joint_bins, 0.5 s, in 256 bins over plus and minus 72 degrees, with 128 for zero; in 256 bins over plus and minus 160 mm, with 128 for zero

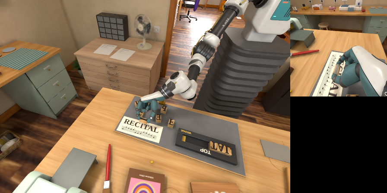R joints 26 28 57 -20 -55 118, 552 -602 67, 61 -13 -78, -21 -98 0, 16, tips 15 24 124, 16 68 125, 7 44 66, -9 40 59, -21 40 53. Torso joints 458. Base. Camera 908 -552 559, -70 -9 -70, -15 99 2

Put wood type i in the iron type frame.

116 133 156 171 135 73 5 128 128 128 128 128 128 128 128 127 128 129 127 128 129 127 128 128 128 128
